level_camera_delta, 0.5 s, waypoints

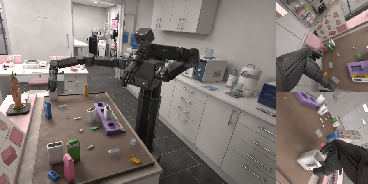R -635 507 1223, -22 97 -13, 53 0 -85, 53, tips 12 6 104, 18 72 105, 3 72 105, -10 72 102, -23 74 92. L -24 267 835, 0 100 0, 57 0 82, 81, tips 13 10 103, 18 -89 104, 3 -90 105, -11 -90 102, -24 -88 86. Base. Camera 1452, 4 35 93, 99 -10 0

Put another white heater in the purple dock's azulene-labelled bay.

R500519500500501500467t501516499i500489500m500492500r500488499l500487499 L500500500500500500500 B500500500
